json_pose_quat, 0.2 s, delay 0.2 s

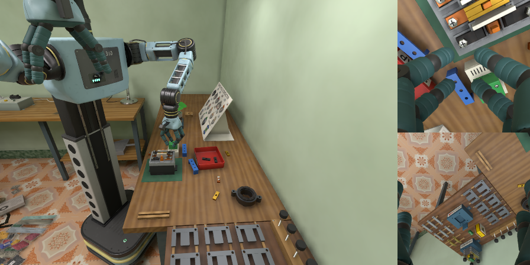R 400 -299 507, 0 0 -100, 18 98 0, 112, tips 19 -66 131, 19 66 131, -19 66 132, -19 -66 131. L 393 73 127, 0 0 -100, -100 -4 0, 18, tips 19 17 131, 19 -17 131, -19 -17 131, -19 16 131. Base. Camera 806 -546 582, -36 80 -48, 90 43 3
{"right": {"position": [0.400, -0.299, 0.507], "rotation": [0.000, 0.091, 0.996, 0.000], "gripper": 0.112, "thumb": [0.019, -0.066, 0.131], "index": [0.019, 0.066, 0.131], "middle": [-0.019, 0.066, 0.132], "ring": [-0.019, -0.066, 0.131]}, "left": {"position": [0.393, 0.073, 0.127], "rotation": [0.001, 0.722, -0.692, 0.000], "gripper": 0.018, "thumb": [0.019, 0.017, 0.131], "index": [0.019, -0.017, 0.131], "middle": [-0.019, -0.017, 0.131], "ring": [-0.019, 0.016, 0.131]}, "base": [0.000, 0.000, 0.000]}

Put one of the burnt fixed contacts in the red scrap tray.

{"right": {"thumb": [0.019, -0.066, 0.132], "ring": [-0.019, -0.065, 0.131]}, "left": {"position": [0.394, 0.072, 0.117], "gripper": 0.012, "thumb": [0.019, 0.015, 0.131], "index": [0.019, -0.016, 0.131], "middle": [-0.019, -0.016, 0.131], "ring": [-0.019, 0.015, 0.131]}}
